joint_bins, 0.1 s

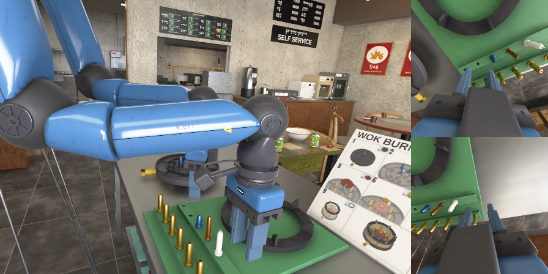R joints 12 6 92 0 -98 -21, 469 -297 937, 0 0 -100, 15 -99 0, 36. L joints -39 18 75 0 -93 11, 441 -77 931, 0 1 -100, -47 -88 0, 36. Torso joints 845. Base. Camera 274 -608 1226, 31 91 -27, 95 -30 7

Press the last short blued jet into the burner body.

128 128 128 128 128 128 98 125 133 114 128 137 129 99 128 128 128 128
